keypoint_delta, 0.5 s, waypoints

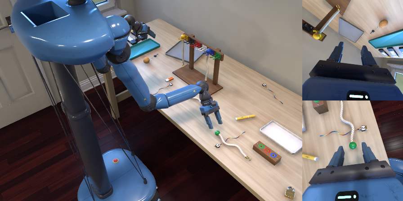R 278 1220 1144, 31 79 -53, -86 0 -50, 55. L -76 984 1757, 51 74 44, -83 30 46, 55. Base. Camera 1288, -5 66 75, 100 7 0

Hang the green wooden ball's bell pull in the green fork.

R501501500500499501500499501 L488501509498501501499500503 B500500500
